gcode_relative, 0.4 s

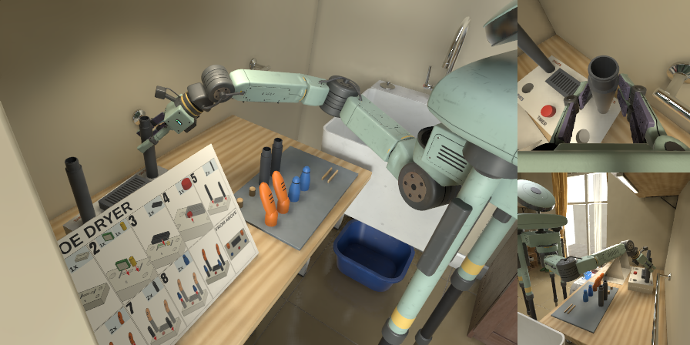R 749 473 985, 35 68 -65, 89 -46 0, 47. Base. Camera -68 702 1514, 64 -47 -61, -55 -83 6

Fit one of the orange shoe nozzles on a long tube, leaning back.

G91 G1 X-0.8 Y-1.6 Z2.0
